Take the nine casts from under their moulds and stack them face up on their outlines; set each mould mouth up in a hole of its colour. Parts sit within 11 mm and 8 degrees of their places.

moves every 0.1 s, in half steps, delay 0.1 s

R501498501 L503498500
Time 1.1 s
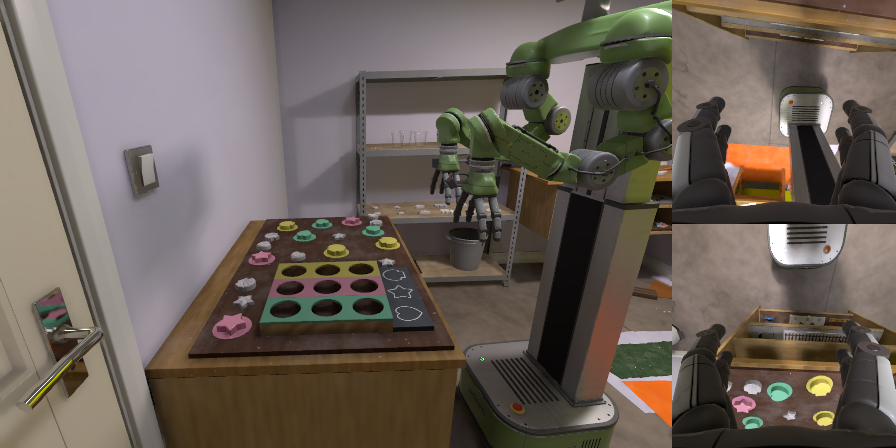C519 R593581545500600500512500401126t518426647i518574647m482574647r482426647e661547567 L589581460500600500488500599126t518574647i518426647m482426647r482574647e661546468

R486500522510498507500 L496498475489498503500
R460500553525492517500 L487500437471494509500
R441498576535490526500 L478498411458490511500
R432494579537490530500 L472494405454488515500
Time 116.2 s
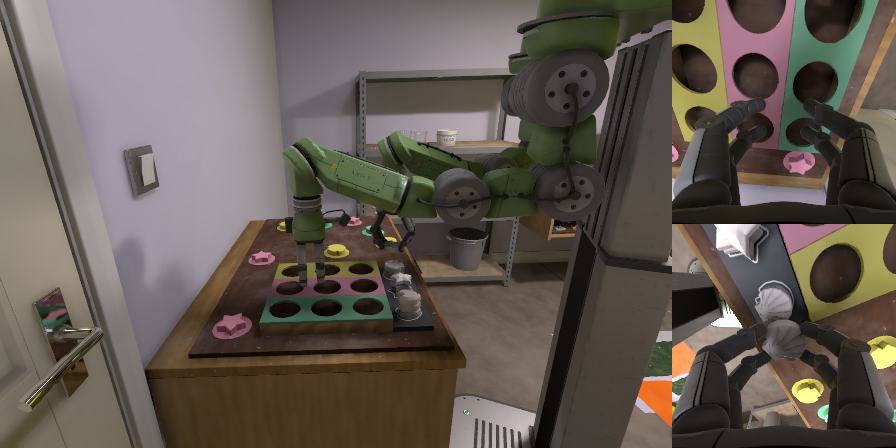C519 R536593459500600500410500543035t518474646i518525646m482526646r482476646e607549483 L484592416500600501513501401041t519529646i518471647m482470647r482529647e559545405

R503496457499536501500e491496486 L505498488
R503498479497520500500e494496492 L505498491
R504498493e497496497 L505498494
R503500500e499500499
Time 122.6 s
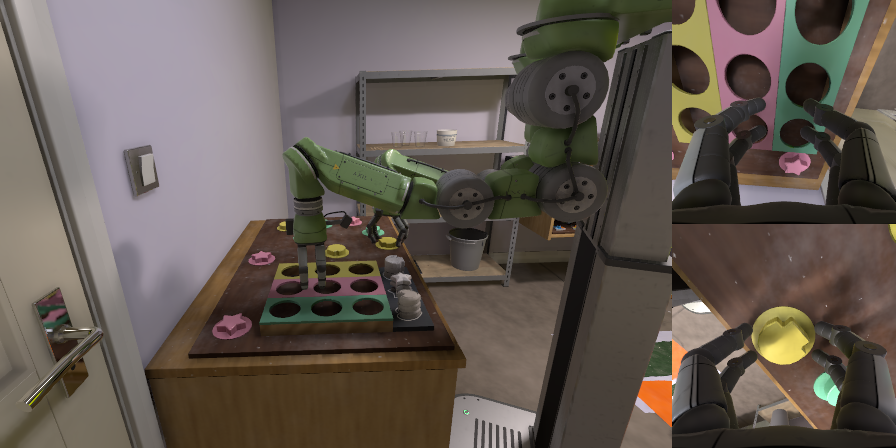C519 R539610512500600500410500544068t519458647i518542647m482542646r482458646e612563495 L485591414500600500513500401041t519529646i518471647m482470647r482529647e559546404

hold
Rt500506500i500494500m500494500r500506500 Lt500506500i500494500m500495500r500505500
Rt500511500i500489500m500489500r500511500 Lt500511500i500489500m500490500r500511500
Rt500512500i500488500m500488500r500512500 Lt500516500i500484500m500485500r500516500
Rt500501500i500498500m500498500r500502500 Lt500515500i500484500m500484500r500516500
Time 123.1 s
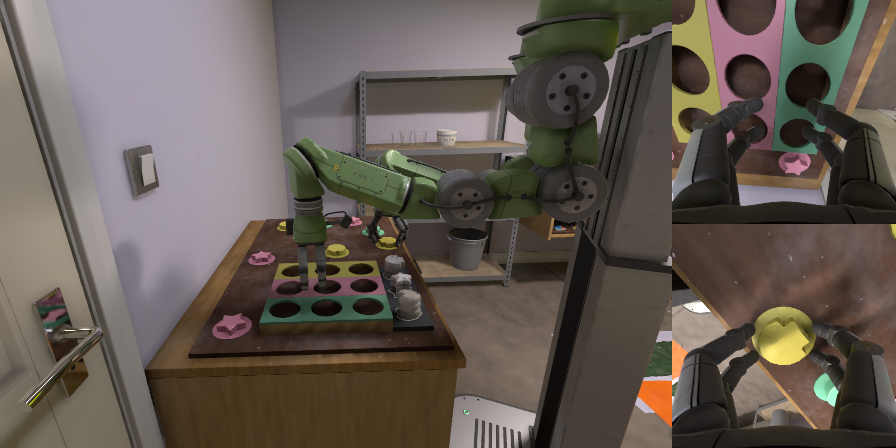C519 R539610512500600500410500544054t519465647i518535647m482535646r482465646e612563495 L485591414500600500513500401056t519537647i518464647m482464647r482536647e559546404

Rt500505499i500493499m500493499r500507499
Rt500508498i500489498m500488498r500512498
Rt500511498i500486497m500485497r500515497
Rm500486497r500512497
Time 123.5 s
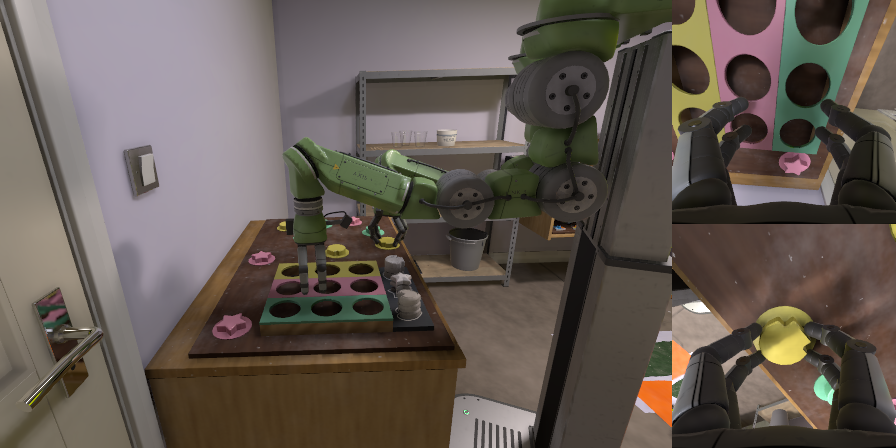C519 R539610512500600500410500544043t519470646i518529646m482531646r482470646e612563495 L485591414500600500513500401081t519549647i518451647m482451647r482548647e559546404

R500486500497500500500 L503498508506502500500r500501500
R496460499493502502500 L506500527517502496500
R486454495482506502500m500486497 L507506546529504491500
R473468492466510502500 L509516562542504486500
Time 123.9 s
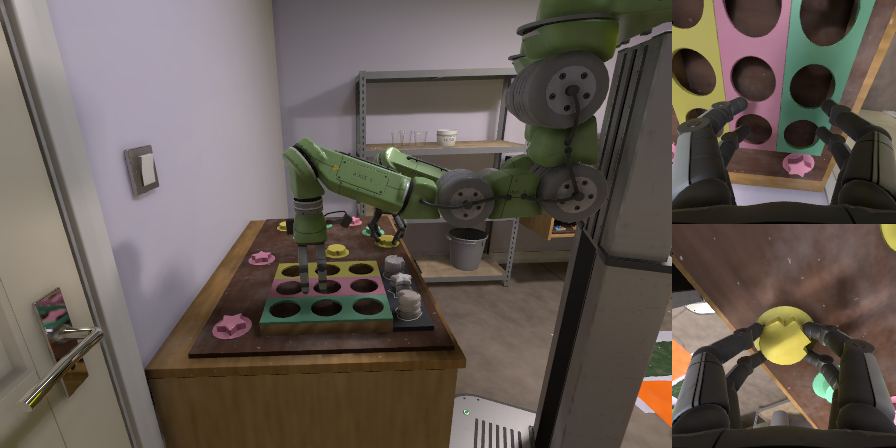C519 R538605511499600497411501545042t519470646i518529646m482531646r482471646e610559496 L485592418502600508512508401082t519549647i518451647m482451647r482549647e559545404

R461484489453512504500 L510520573549504485500
R456490490447514506500 L510516579550506483500
R455490487445516507500 L510506579552506484500
R455484487445516507500 L510496579552504484500
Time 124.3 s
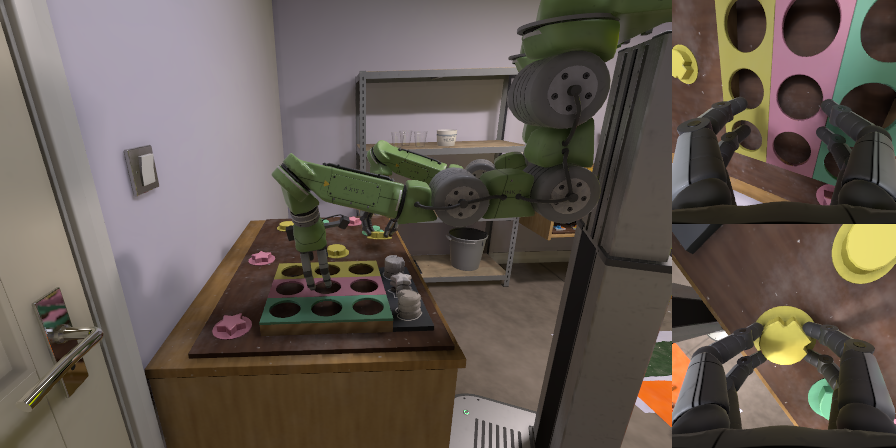C519 R529602508495593464415515551042t519470646i518529646m482531646r482471646e602554503 L487595434514591540511538408082t519549647i518451647m482451647r482549647e555544403

R455478484444516509500 L513490579552504484500
R455472484444516509500 L514484580552504484500
R455466484445516510500 L512478580553504483500
R455460484444514512500 L512472580553504483500
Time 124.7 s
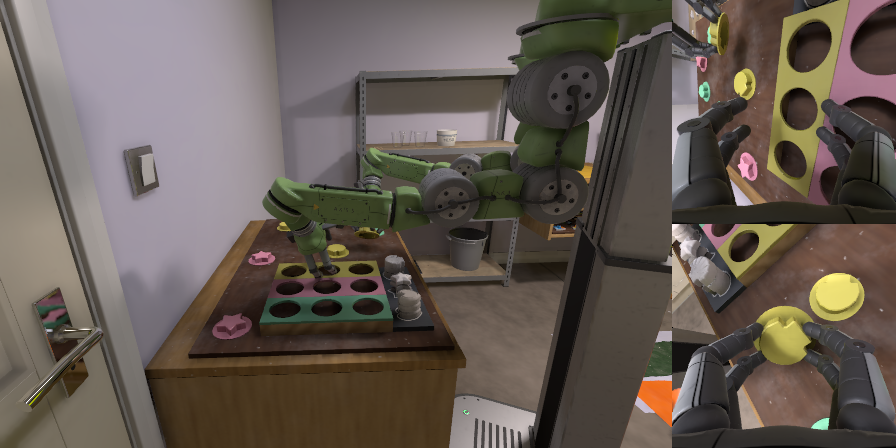C519 R519596504484572432420531551042t519470646i518529646m482531646r482471646e596551510 L490592452525568568515567427082t519549647i518451647m482451647r482549647e550545403

R455458484444514512500 L510466582553504483500
R455454484445514513500 L512462580552504484500
R457452483445514513500 L512460580552504484500
R458450481447514514500 L513460576549502485500
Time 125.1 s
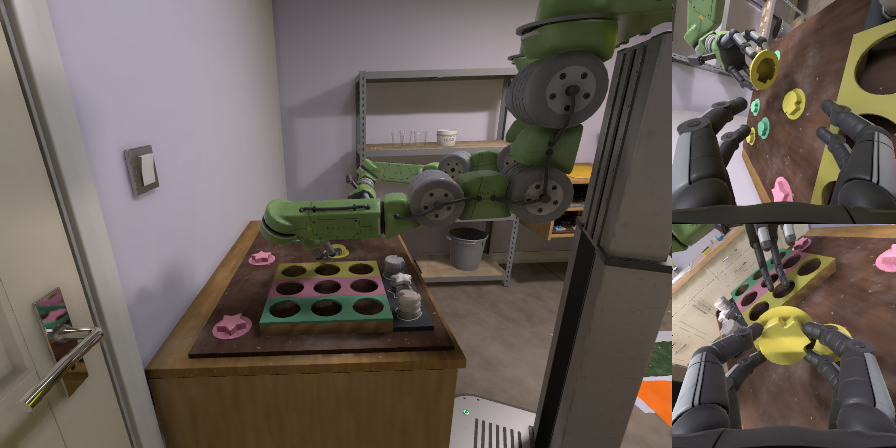C519 R508586500472538412421543544042t519470646i518529646m482531646r482471646e590551515 L492584469535536587522587455082t519549647i518451647m482451647r482549647e545546406

R461452484451512513500 L511462569543502485500
R465458485458510514500 L510466560538502488500
R475468489469508510500 L510476543528502490500
R488484492483504504500 L506486524517500493500
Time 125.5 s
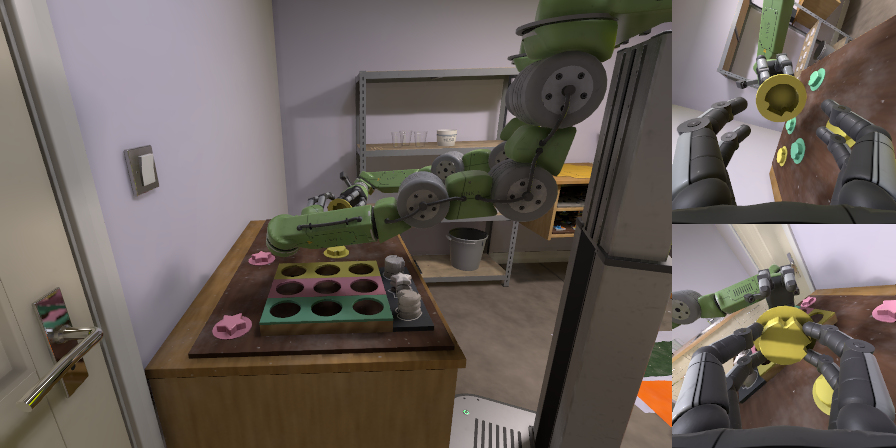C519 R500576497463505407420549534042t519470646i518529646m482531646r482471646e587552517 L494576483539506592531593481082t519549647i518451647m482451647r482549647e541548411

R498492496493502502500 L503492508
hold
R504498498 L504498498
hold
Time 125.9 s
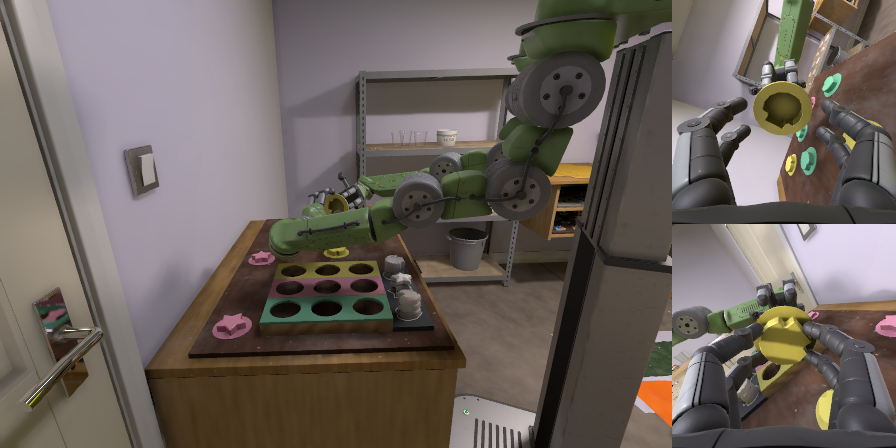C519 R499575496462499408420550533042t519470646i518529646m482531646r482471646e586552517 L494575485538500592533593486082t519549647i518451647m482451647r482549647e541548411

hold
hold
L506498511500500503500e504508504
L510496522499498504500
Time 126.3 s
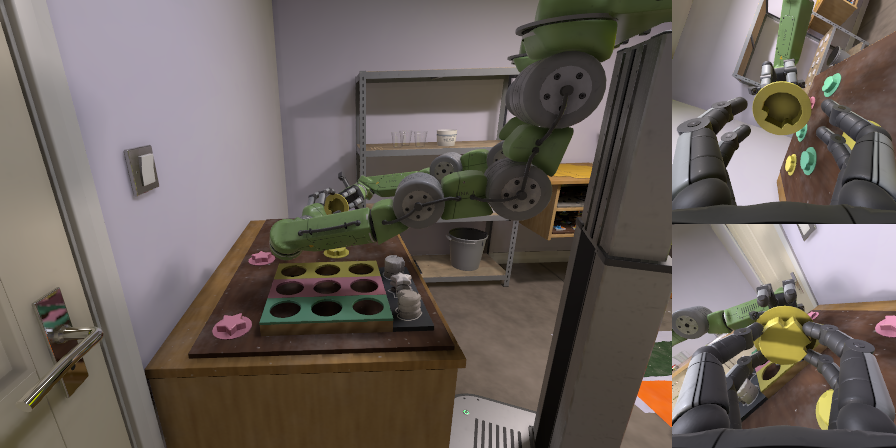C519 R498575497462500408420550533042t519470646i518529646m482531646r482471646e586552517 L494575486538501592532594486082t519549647i518451647m482451647r482549647e541549411

L511496526
L510496522
L508498515
L506498508
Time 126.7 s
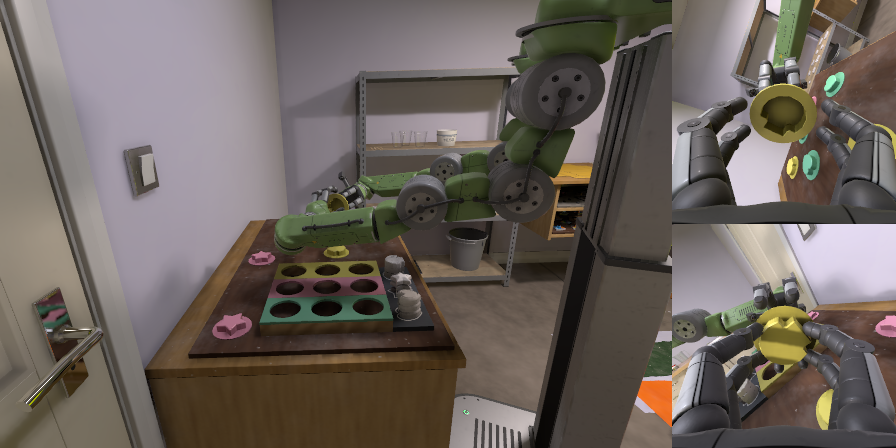C519 R499575497462500408420550533042t519470646i518529646m482531646r482471646e587552516 L496575491538502593531594485082t519549647i518451647m482451647r482549647e543550413

L503498503
hold
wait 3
L503498497
hold
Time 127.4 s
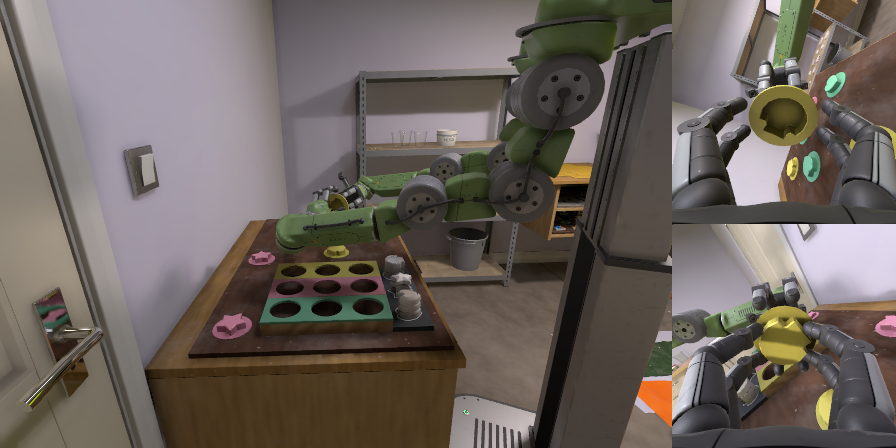C519 R499575497462500408420550533042t519470646i518529646m482531646r482471646e587552516 L496575491538502593531594486082t519549647i518451647m482451647r482549647e544550413

hold
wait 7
L501498501e499506501
hold
hold
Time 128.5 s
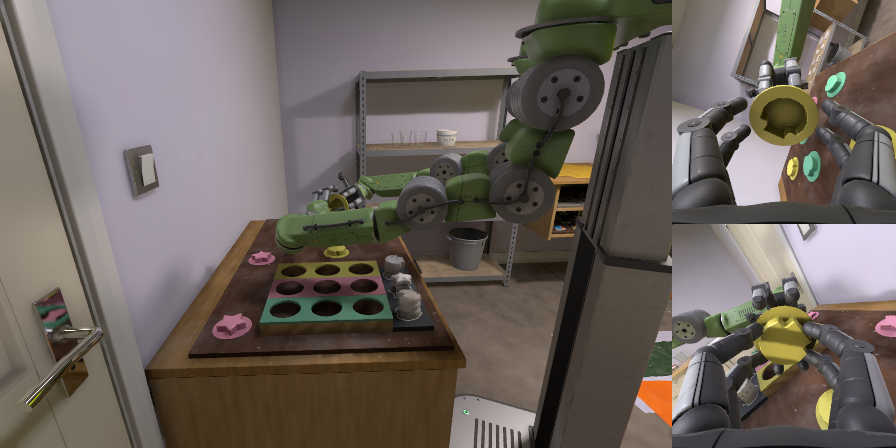C519 R499575496462500408420550533042t519470646i518529646m482531646r482471646e587553516 L496575491538502593531594486082t519549647i518451647m482451647r482549647e544551413

hold
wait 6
Lt500495500i500504500m500504500r500496500
hold
Lt500495500m500504500
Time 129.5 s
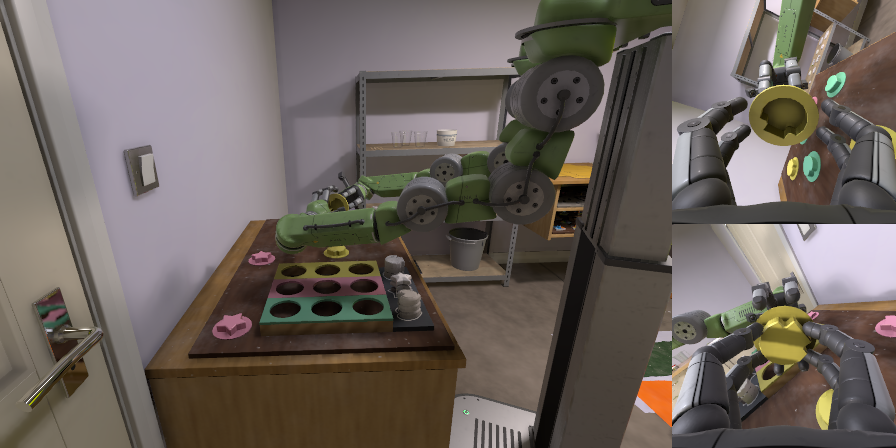C519 R499575497462500408420550533042t519470646i518529646m482531646r482471646e587553516 L496575491538502593531594486078t519547647i518453647m482452647r482548647e544551413

Lt500495500i500504500m500504500r500496500
Li500504500m500504500r500496500
Lt500495500i500504500r500496500
Lt499495500i500504500m500504500
Lt499494500r500496500
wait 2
Rt500504499i500495499m500493499r500505499 Lt500495500m500503500
R503496500t499500500i500499500m500499500r500501500 L501496499t501495500
Rt500499500i500501500m500501500r500499500 L501494499
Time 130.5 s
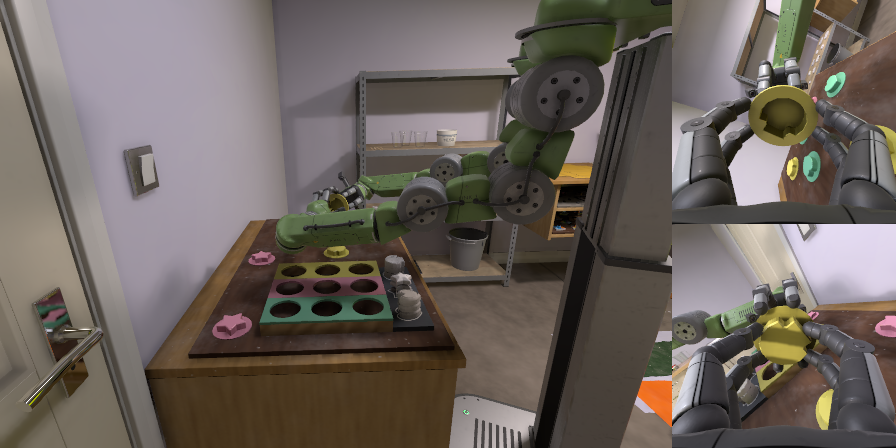C519 R499575497462500408420550533043t519470646i518529646m482531646r482471646e587553516 L496575491538502593531594486070t518542647i518456647m482456647r482543647e544551413

R504498501503500500500t500498500i500502500m500501500r500499500 L501496496
R508510512511496499500t500498500i500502500m500502500r500498500 L492506476490500499500
R511524523523492499500t500498500i500503500m500503500r500497500 L481516456479500500500
R505538521538486499500t500492500i500509500m500508500r500491500 L472526448463502499500
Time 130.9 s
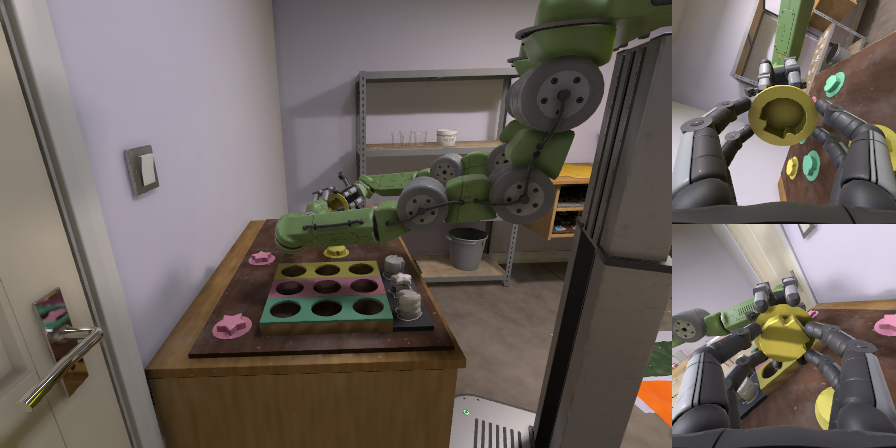C519 R499576498463505407420549534048t519468646i518531646m482533647r482469646e586552518 L494575488538506593531593481070t519542647i518456647m482456647r482542647e543550411

R499550507551480500500t500491500i500510500m500509500r500490500 L470536449450500499500
R496552499558476501500i500508500 L469536451442498499500
R494550495560476502500t500496500m500503500 L470538452439496499500
R495544493560474502500i500502500 L471532455439494502500
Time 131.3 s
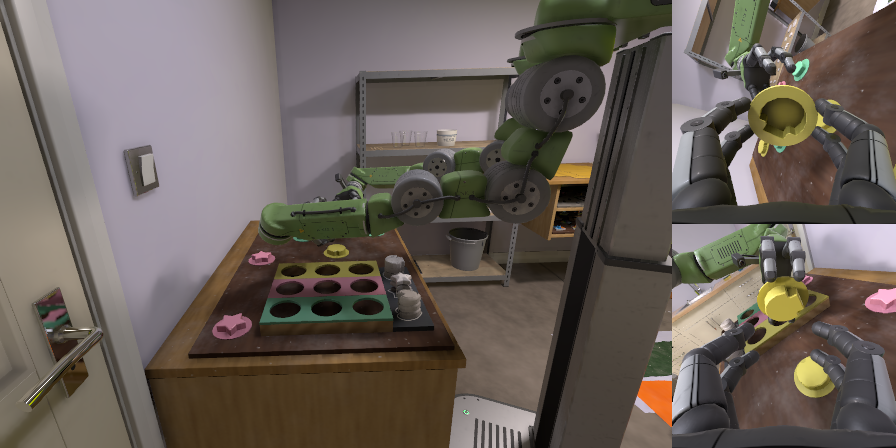C519 R499588500477538410414535537066t519459646i518541646m482542647r482459646e580548519 L488584478537537585533580450070t519541647i518456647m482456647r482542647e538544410

R494540492558472504500 L474532458438492503500
R495536490557472505500 L474526458438490506500
R495530490558470507500 L474524458440488508500
R495524490558468507500 L474518458441486512500
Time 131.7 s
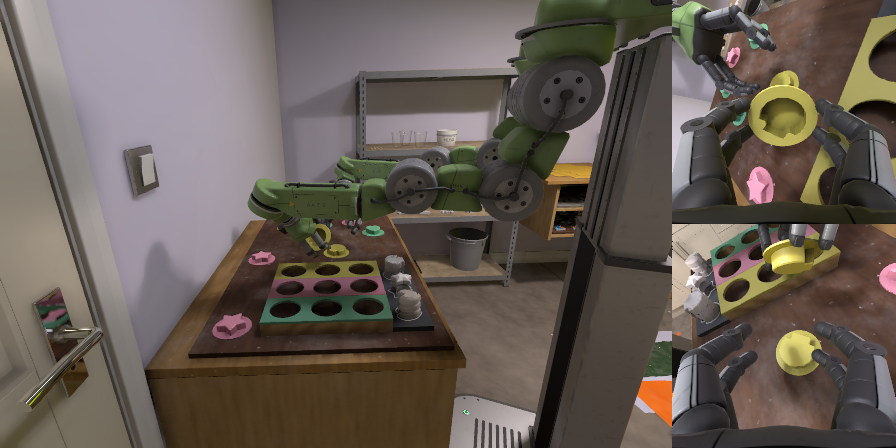C519 R498597499491571430406518530068t519457646i518542646m482542647r482458646e575547512 L481592468531571563535553423070t519541647i518456647m482455647r482542647e537539412

R494516489556468507500 L474512460443484513500
R495508488556468507500 L474504460443482516500
R497502489554468508500 L474498460446480519500
R498494490553466507500 L475492462449480521500
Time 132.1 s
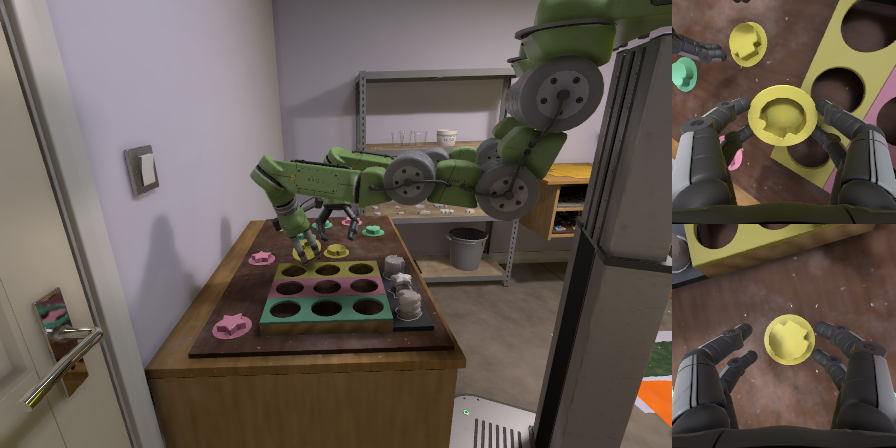C519 R497601498500593462401505512068t519457646i518542646m482542647r482458646e572547503 L474595458517593532542522412070t519541647i518456647m482455647r482542647e538536416

R499488489550468507500 L478490464454482521500
R498484490543472506500 L484498473463486518500
R500490492533478505500 L490508481474490514500
R501498496519488503500 L497512492
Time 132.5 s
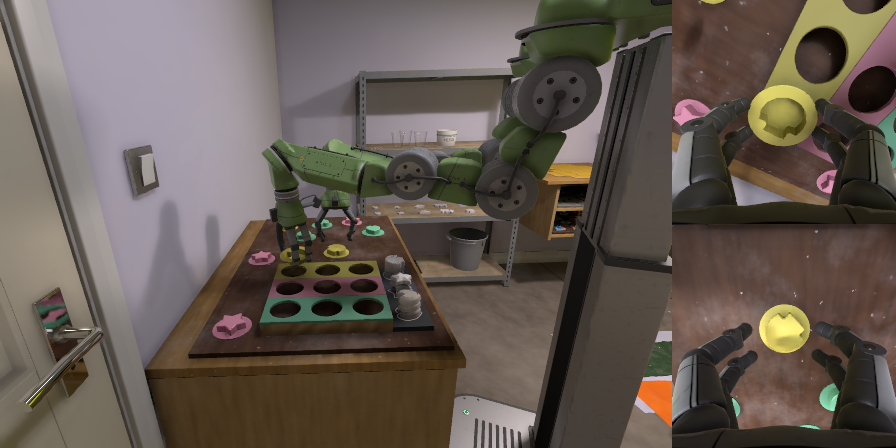C519 R496599497500600495400500490068t519457646i518542646m482542647r482458646e572548494 L469594451502600504551502414070t519541647i518456647m482455647r482542647e540537420

R503504500 L500510497495500503500
R501504501
R501500501
R503498500500500500500
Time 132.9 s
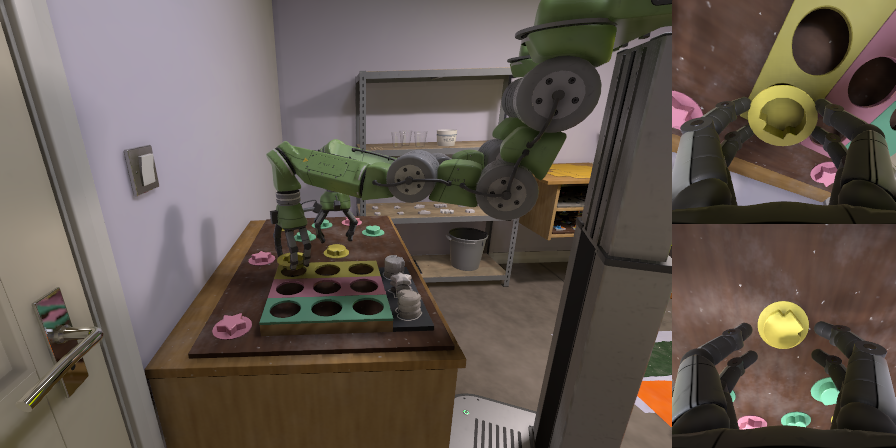C519 R495600497499600500401499487068t519457646i518542646m482542647r482458646e572549493 L468596450500600500552500414070t519541647i518456647m482455647r482542647e540538421

L504498501
hold
hold
hold
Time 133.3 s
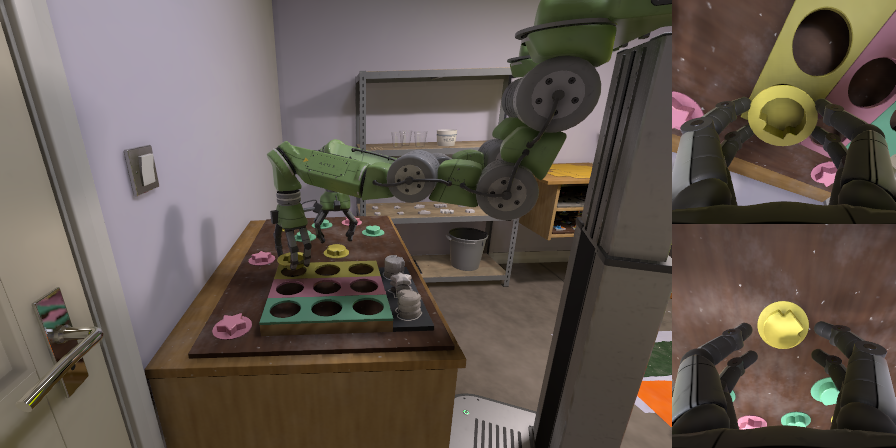C519 R495600497500600500401500487068t519457646i518542646m482542647r482458646e572549493 L469596450500600500551500414070t519541647i518456647m482455647r482542647e540538421

L503498503
hold
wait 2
R504512501 L503508500
R504528501 L503516500
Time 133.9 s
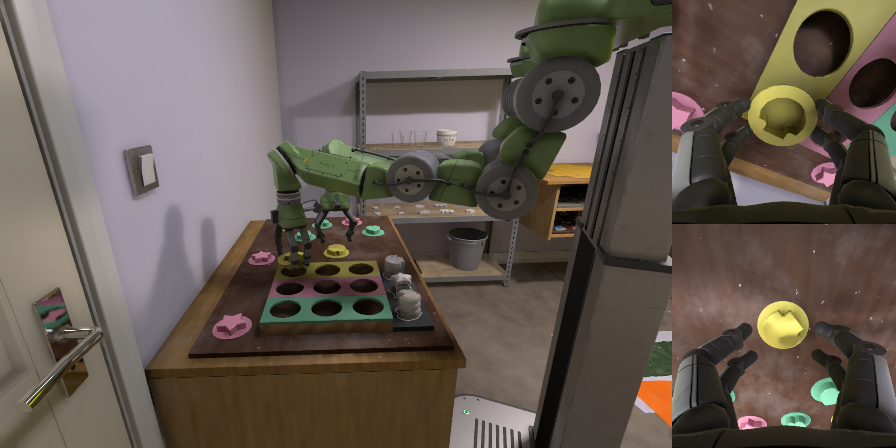C519 R495600497499600500401500487068t519457646i518542646m482542647r482458646e572550493 L469596450500600500551500414070t519541647i518456647m482455647r482542647e540538421

R503534503 L503522500
R501530501500500500500 L503520500
R503526500 L503516500
R503520500 L503510500
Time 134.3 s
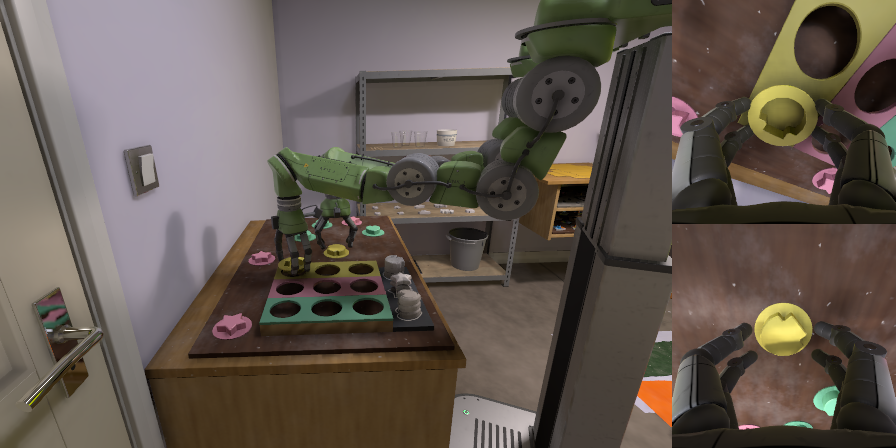C519 R496607497500600500401500487068t519457646i518542646m482542647r482458646e573552493 L469601450500600500552500414070t519541647i518456647m482455647r482542647e540540421

R504514501 L503506500
R504506501 L503504500
R503502500
hold
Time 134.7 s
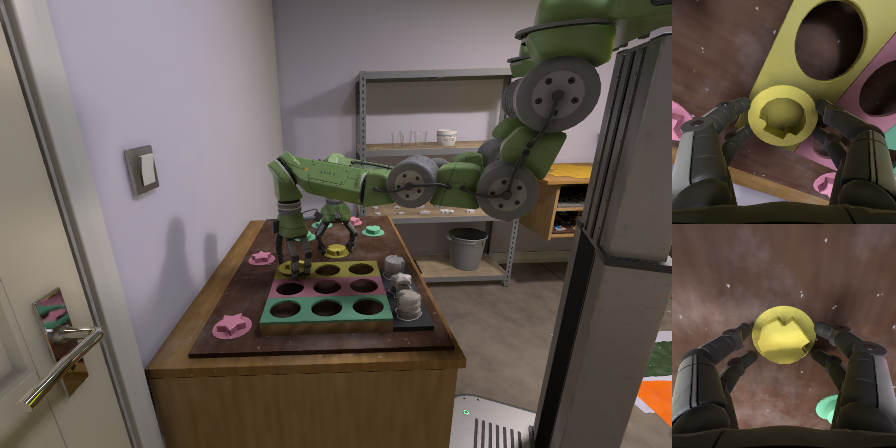C519 R496610497500600500401500487068t519457646i518542646m482542647r482458646e573553493 L469602450500600500551500414070t519541647i518456647m482456647r482542647e541541421

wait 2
Rt500506500i500494500m500494500r500506500 Lt499500500i500502500m500502500r500499500
Rt500511500i500489500m500489500r500511500 Lt500499500i500500501m500500501r500499500
Rt500512500i500488500m500488500r500512500 Lt500501500i500499500m500499500r500501500
Rt500501500i500498500m500498500r500502500 Lt500501500i500498500m500498500r500502500
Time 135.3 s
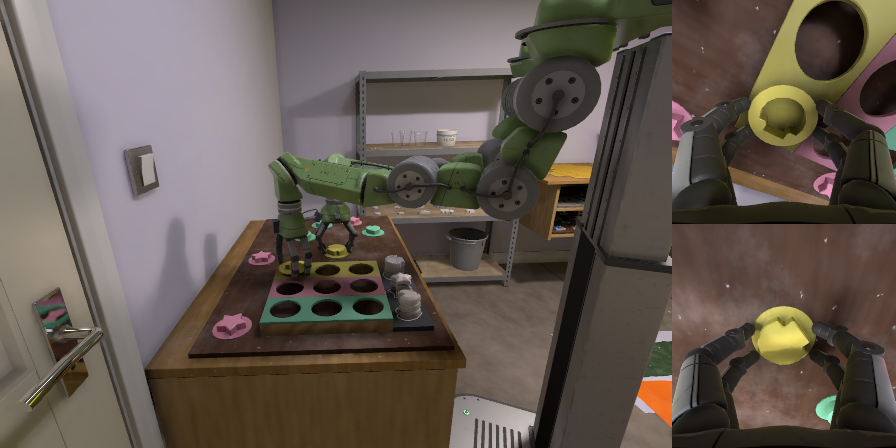C519 R496610497500600500401500487053t519465647i518535646m482535647r482465646e573553493 L469602450500600500551500414071t519542647i518455647m482455647r482543647e541541421

Rt500505499i500493499m500493499r500507499 Lt500502500i500498500m500497500r500503500
Rt500508498i500489497m500488497r500512497 L501498501t500503500i500497500m500496500r500503500
R503486500496502499500t500510498i500486497m500485497r500514497 L503482503501502499500t500506500i500496500m500492500r500505500
R504462501491506498500i500489498 L504452504505502497500i500498500m500492500e492490500
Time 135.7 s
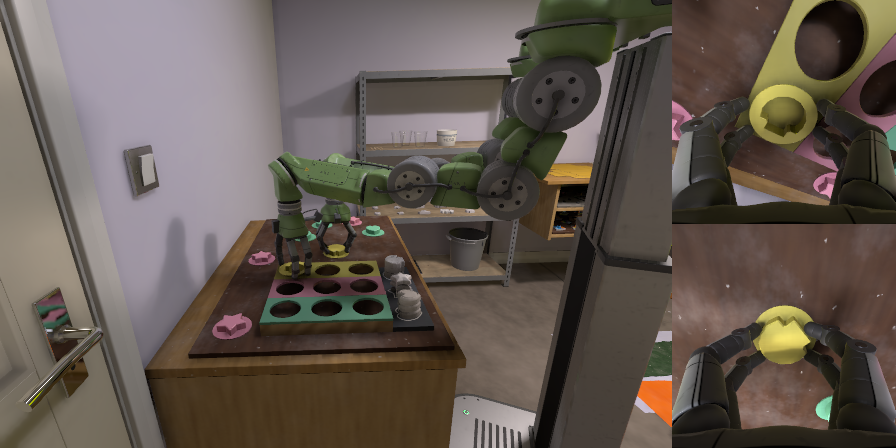C519 R496610497500600500401500487043t519469646i518529646m482531646r482471646e573552494 L469602450500600500551500414077t519545647i518452647m482453647r482546647e540540421

R503454503480514498500 L509442511515506492500i500499499m500497499
R504470504466524496500 L520460520527512484500t500501499m500502499
R506486505453530496500 L527482530540516479500
R505490507449534494500 L529492537550518477500
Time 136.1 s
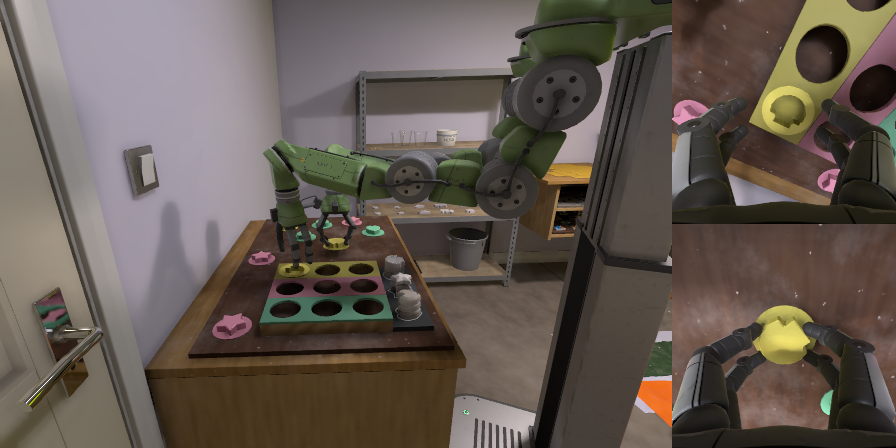C519 R496603497501598482400501500043t519469646i518528646m482530646r482471646e572548500 L471593454508599514546509412082t519549647i518451646m482449647r482549647e539537418

R505488507446534495500e503494551 L530494538554520479500
R506482505444534493500e506500548 L532490539557520481500
R509476505444534493500e502500528 L532486539559518483500e487522478
R510472504444532493500 L532482539559514485500
